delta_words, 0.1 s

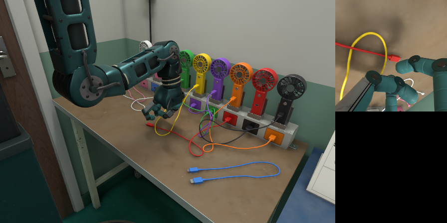R -37 400 632, -39 90 21, -79 -44 43, 26, tips 0 29 107, 15 8 136, -15 9 136. Base. Camera 439, 1 50 86, 100 -1 0

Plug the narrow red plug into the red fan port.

R left 13 down 20 away 6 tipaway 0t500500498i500500500m499500500 B500500500
